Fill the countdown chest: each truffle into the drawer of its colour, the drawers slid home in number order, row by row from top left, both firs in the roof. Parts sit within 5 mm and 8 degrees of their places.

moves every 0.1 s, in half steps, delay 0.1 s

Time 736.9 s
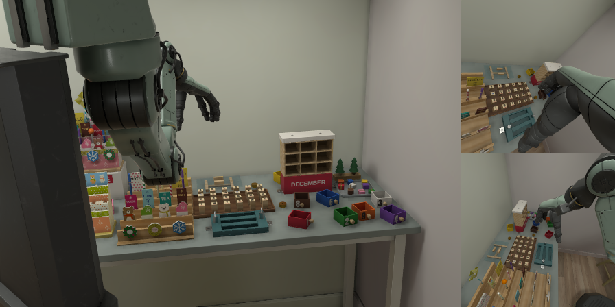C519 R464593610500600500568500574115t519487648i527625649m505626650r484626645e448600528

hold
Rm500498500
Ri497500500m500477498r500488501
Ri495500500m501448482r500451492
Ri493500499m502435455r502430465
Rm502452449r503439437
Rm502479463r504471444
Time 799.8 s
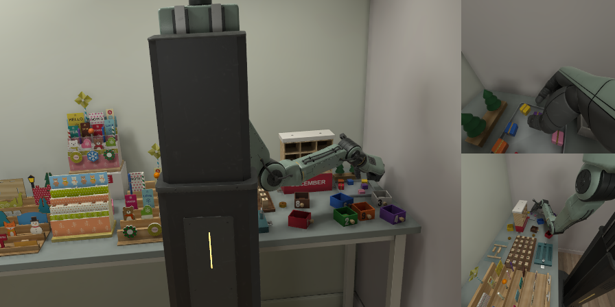C519 R628676676497579562600501504018t519530649i520582650m508552589r487548580e522637597

hold
hold
R500520500
R498538500500498500500t500501500
R498538500500496500500
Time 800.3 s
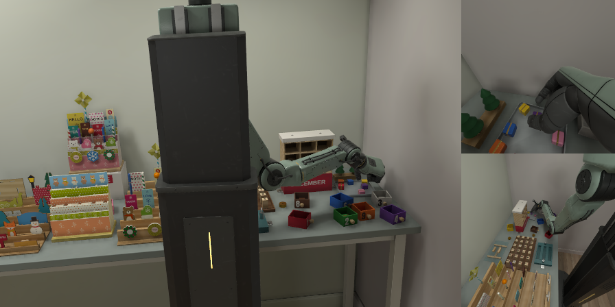C519 R628679676497579562600500504018t519530649i520582650m508552589r487548580e522637598

R500528498
R500514498
hold
hold
Rt500502500i500499500
Rt500506500i500496500
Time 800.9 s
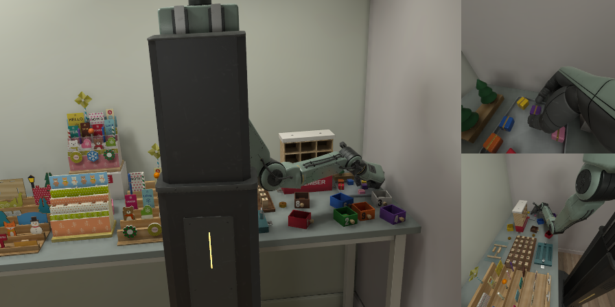C519 R628684676497579562600500505017t519531649i520582650m508552589r487548580e523637597

hold
Rt500505500i500496500
Rt500505500i501496500
Rt500505500i501496500
Rt500502500i501495500
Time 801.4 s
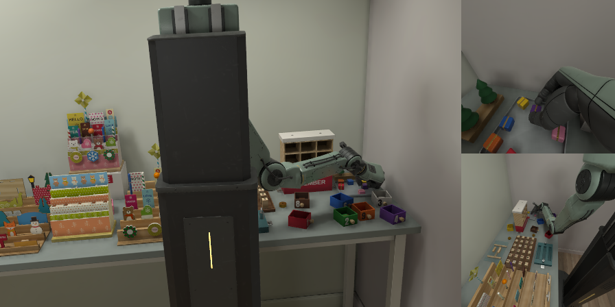C519 R628684676497579562600500505008t520538649i521577650m508552589r487548580e523637597

Rt500503499i500497499r500500499
Ri500496499m500500497r500500497
Rt500507498i500495498m500500496r500500496
hold
Ri501495499m500500496r500501497
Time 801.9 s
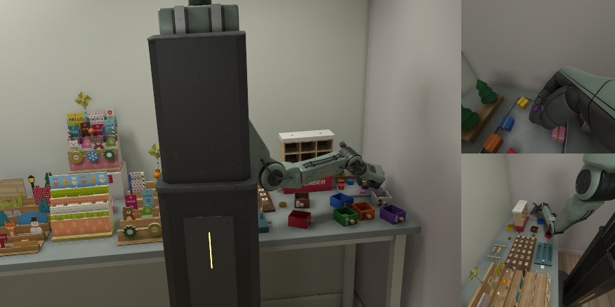C519 R628684676497579562600500505006t519539649i521575650m508552586r487548576e523637597

R498498500
R494486500t501506499m500500497r500501497
R486472496i500496499
R462458491500494500500t500501500
R438450486500488500500
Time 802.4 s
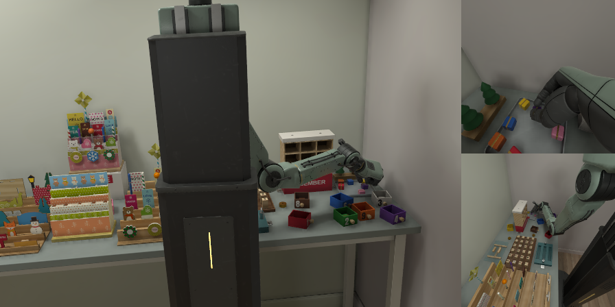C519 R625679675496579562600500506000t520545648i522571649m508552582r487550573e521638597

R424450482500480500500t500499501i500501501m499500507r500499507
R417452480500472500500t500502501i500499501
R415458474500468502500
R415466468500466502500t499504500i500496500
R425480460500466502500t499505500i500496500m500500501
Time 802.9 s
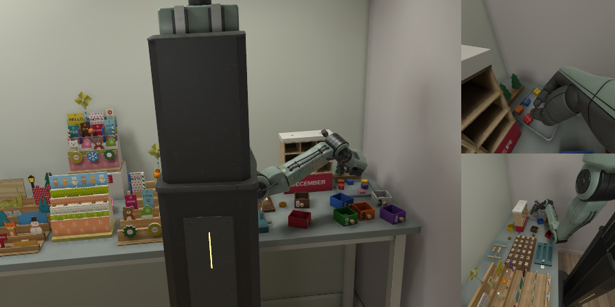C519 R603666669484579559596500528000t520546649i522570650m508552589r487549579e509644590

R455494473t500504500i501496500
R486500490502492502500i500496500
Ri500495500
Rt500504499i500497499
Rt501506498i501495498m500500497r500500497
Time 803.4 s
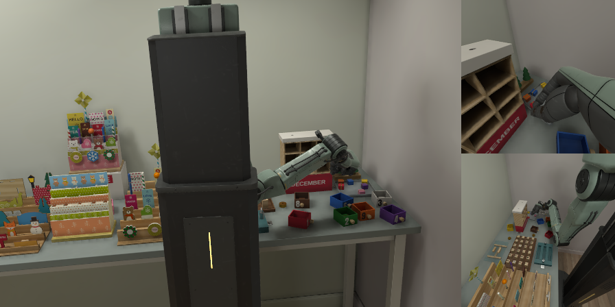C519 R594665664476579557592500539000t519549649i522565651m508552590r487549580e504645586

Rt501505498i501497498m500500496
Rt501505499i501496499r500500497
R512498502t500502499i500497499m500500499r500500499
R526498503498502500500t500497500i500501500m500500502r500500501
R546506507494510498500t500493500i499504500m500500503r500500503
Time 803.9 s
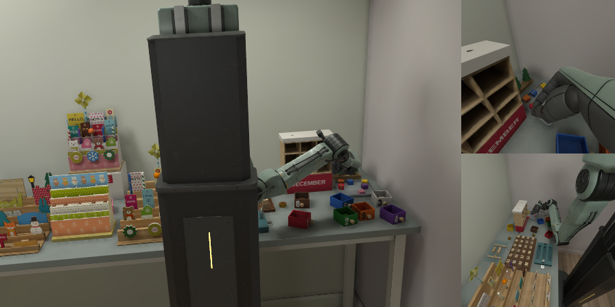C519 R596665664476579557592500539000t519550649i522565650m508552586r487549576e506645586

R564516510488520498500t500493500i499505500m500500503
R572524512482526498500r500500502
R574526514480528498500t500497500
R572526512482530498500i500501500
R570526512482530500500
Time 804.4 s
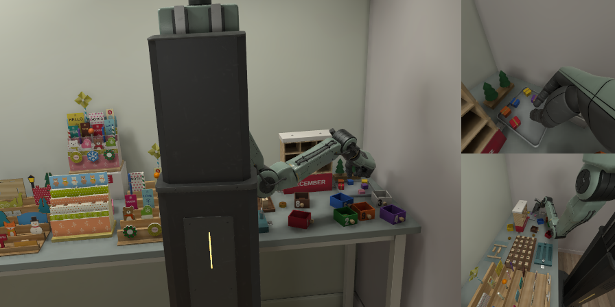C519 R615670667487586549598504520000t519542649i521570650m508552589r487549579e516641593

R566524510484524500500
R556520511488516498500
R534512505494508498500
R512504502498504498500
hold
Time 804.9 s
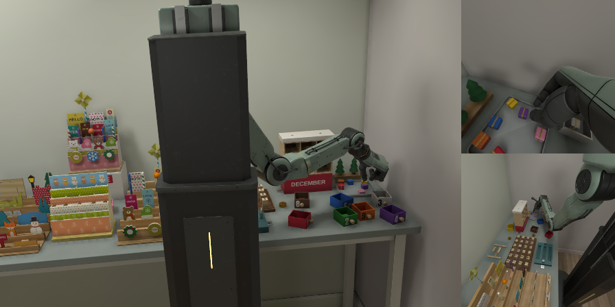C519 R629676669493590542600506504000t519542649i522570650m508552589r487549579e527634600

hold
hold
R497512524
R495522544
R495528536500498500500
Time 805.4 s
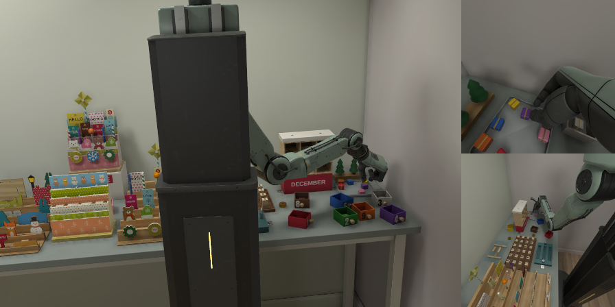C519 R629678672494591542600505503000t519542649i522570650m508552589r487549579e527634602

R496530516
R498518504
R500504500
hold
hold
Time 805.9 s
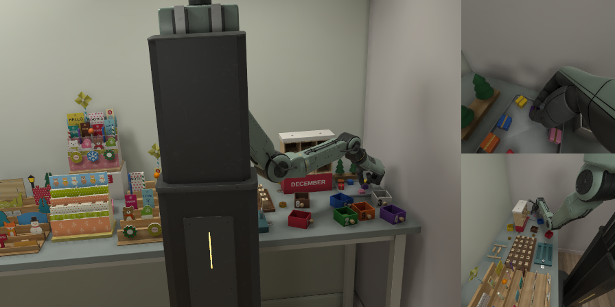C519 R628682676493591542600506504000t519542649i522570650m508552589r487549579e527632604

hold
Rt500504500i500497500
Rt500505500i500496500
Rt500505500i500495500
Rt500505500i501495500
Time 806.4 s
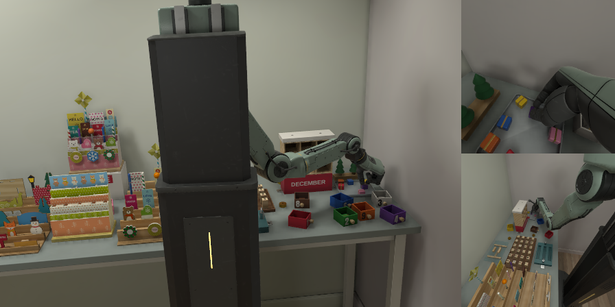C519 R628682676493591542600505504000t520545649i522568650m508552589r487549579e527633604

Rt500501500
Rt500504498i500497498m500500499r500500499
Rt501507497i501495497m500500496r500500496
hold
Rt501505499i501496499m500500496r500500496
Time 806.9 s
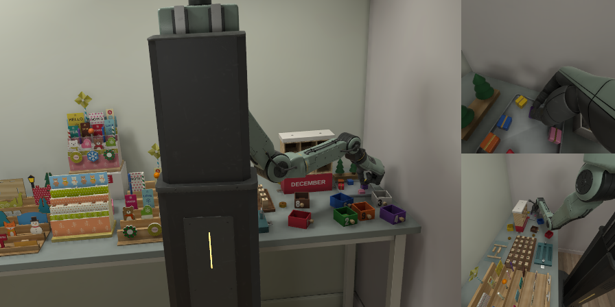C519 R628682676493591542600506504000t519545649i522566650m508552587r487549577e527633604

Ri500497499m500500496r500500497
R500490498t500504499r500501497
R498472494
R491452478
R479440450500496500500
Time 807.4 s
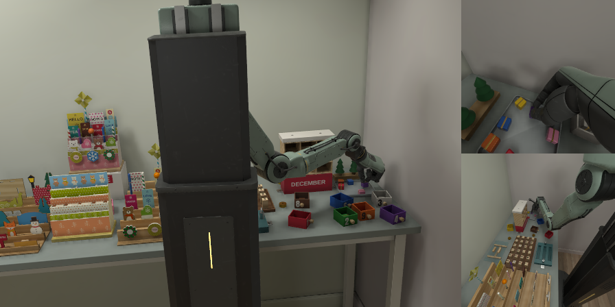C519 R628678675493591542600505504000t519546649i522567650m508553582r487550573e527633603

R470436429500492500500
R468438419500488502500
R470446415500486502500t501505499i501496499
R476454409500486502500i501495499m500500499
R488468402500486502500t501506498i501494498m500500498r500500499
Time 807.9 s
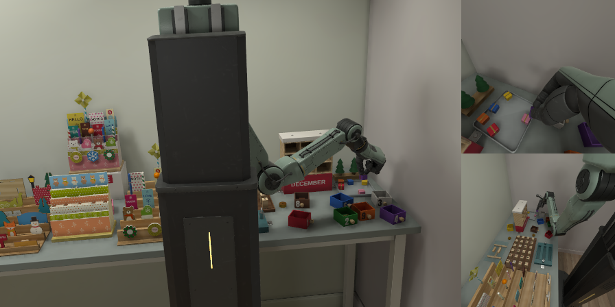C519 R620662654490591541599505512000t519546649i522567650m508553582r487550573e521638594

R503484396500486502500t501506498m500501497r500501498
R520504397500486502500
R536522403500486500500m500501498r500501498
R546536411498486500500
R552542417498486502500
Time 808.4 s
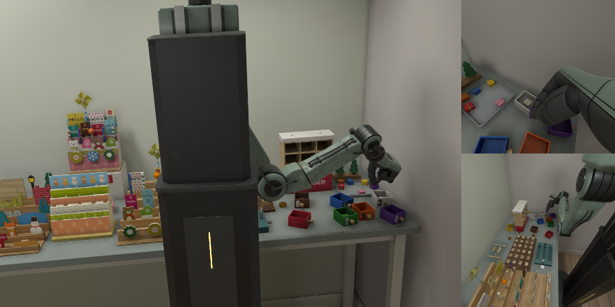C519 R624662626485591540597505525000t519546649i522566650m508554579r487551570e523639583

R548538427500490500500
R541532439500496498500
R525522459
R510510484
hold
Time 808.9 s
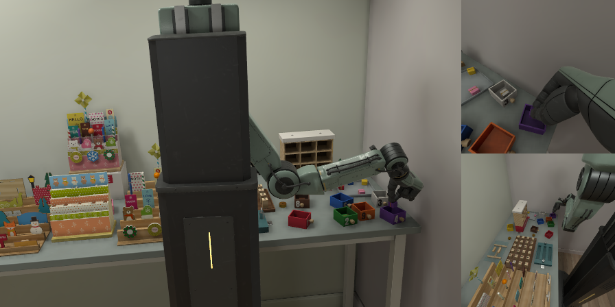C519 R635671610482590539595506531000t519546649i522566650m508554579r487551570e533634575

Rt501505499i501496499
R500498500500500500500t500504499m500499501r500499501
Rm500499502r500499502
Ri500496499
R498514500t501504499m500500502r500500502
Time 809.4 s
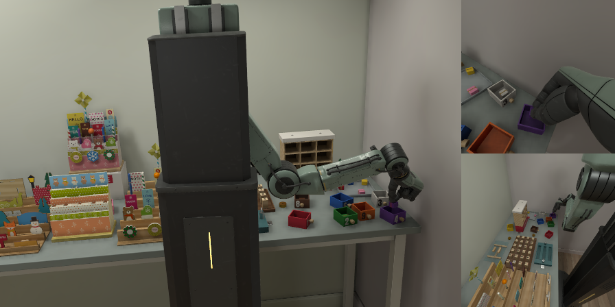C519 R635671610482591538595505531000t519546649i523566650m508553580r487550571e533634575

R494538500500498500500
R494548500
R498542500
R500528500
hold
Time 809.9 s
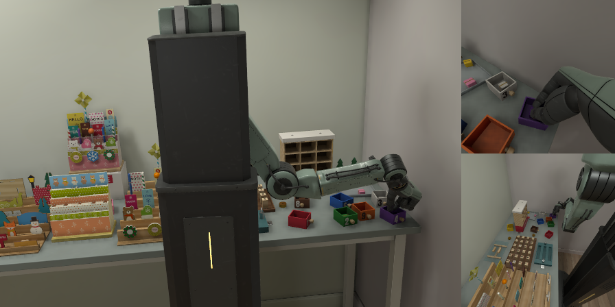C519 R634681610481590538594506532000t519546649i522566650m508553582r487550573e532635575

R500502500
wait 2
Rt500503499i500497499m500500501r500499501
Rt500500499i500500499m500499504r500499503
Rt500497500i499503500m500498505r500499506
Rt500496500i499504500m500499505r500499506
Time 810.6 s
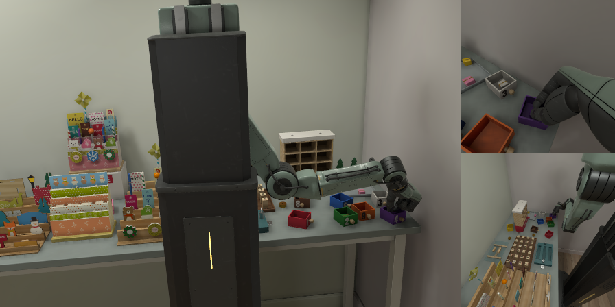C519 R634681610482591538595505532000t519546649i522566650m508552584r487549574e531635575

Ri499504500m500500503
Rm500501503
R500492500
R500480500
R498472504
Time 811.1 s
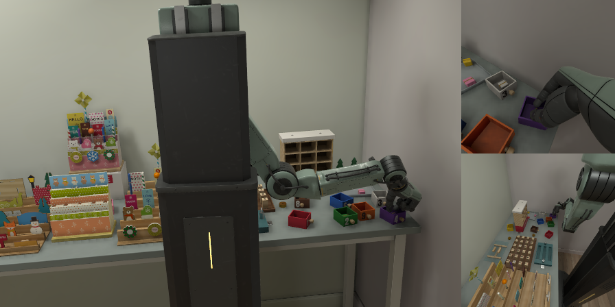C519 R634680610482591538595505532000t519542649i521570650m508552589r487548580e531635575

R494472514
R487478536500494500500
R480486565500484500500
R474494585500476500500
R474500589500468498500
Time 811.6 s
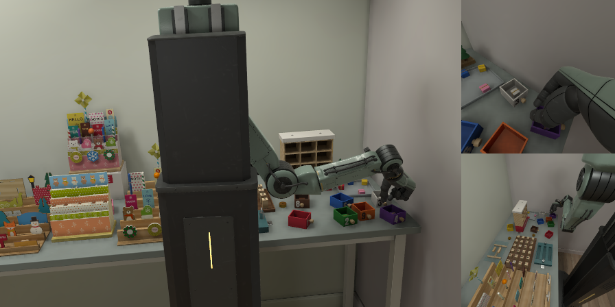C519 R630674621479591536592505540000t519542649i521571650m508552590r487548580e531635578

R474502587502464498500
R474500585504464498500
R472502585502464498500
R474502587502462498500
R474502587504462498500
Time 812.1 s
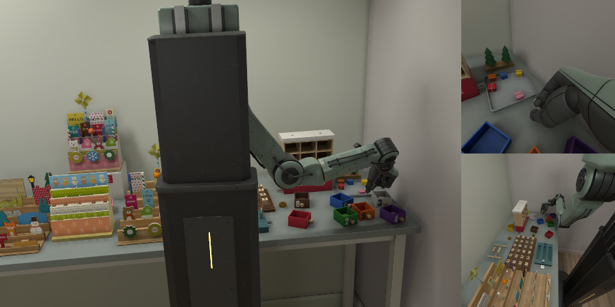C519 R623675645470591528573503568000t519542649i521571650m508552590r487548580e536631587

R474502587504464500500
R472502587502464500500
R472500587502466498500
R474500581502472498500
R478502573502482500500
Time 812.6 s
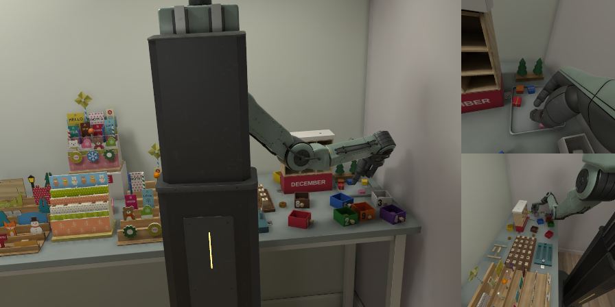C519 R615676669462591518545501589000t519542649i521571650m508552590r487548580e545621599

R483500550502492500500
R492500520
hold
hold
hold
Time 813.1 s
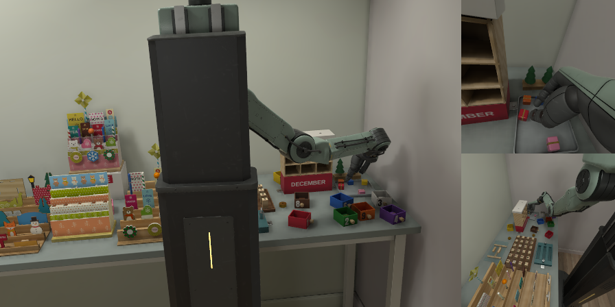C519 R612676677461591516540500592000t519542649i521571650m508552590r487548580e548617605

R500500500
R496502502500498500500
R480510506
R464520511
R468528509
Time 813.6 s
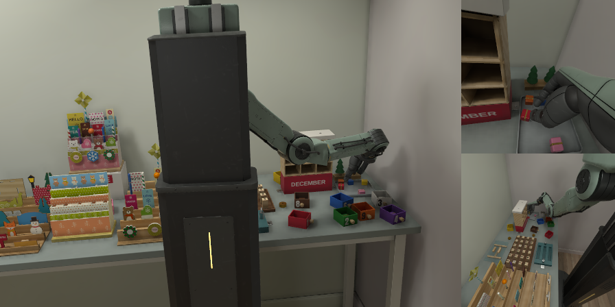C519 R609678678461591516539500592000t519542649i521571650m508552590r487548580e546618605

R482528504
R494518502
hold
hold
hold
Rt500504500i500498501
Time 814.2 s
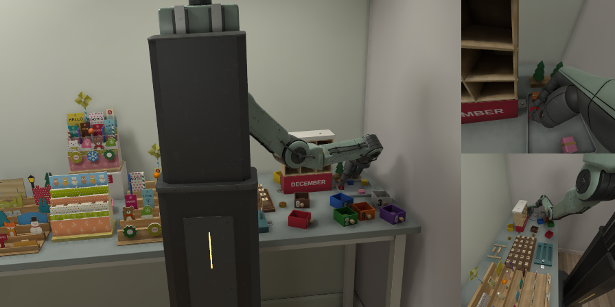C519 R606682679461591516539500592000t520542649i521571650m508552590r487548580e543621605

Rt500506500i500497501
Ri501495500
Rt500505500i501493500
Rt500503499i501495499
Rt500503498i501495498m500500497r500501497
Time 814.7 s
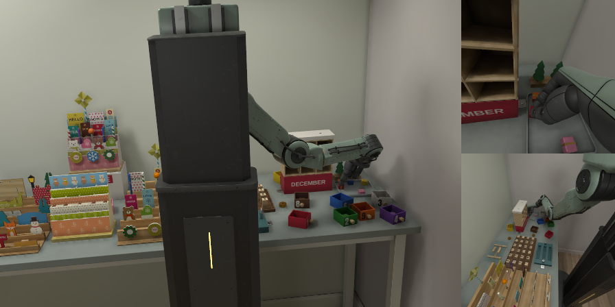C519 R606682679461591516539500592000t520547649i522567651m508552590r487548580e543621605

Rm500500496r500500496
hold
R498492498m500500496r500500497
R496478494
R488468482
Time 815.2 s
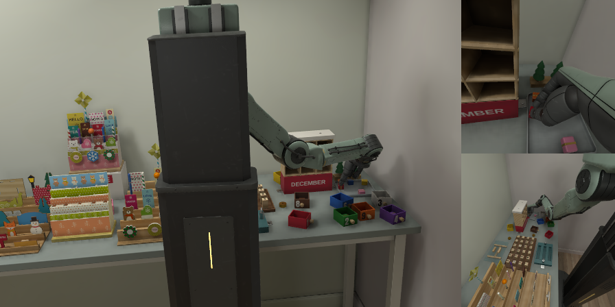C519 R605682679461591516539500592000t520546648i522566650m508553585r487548575e542622605

R471468463
R459472447
R450478437500504500500
R448482431500506502500t500506499i500495499m500500498r500501498
R442486425500506502500i501494498
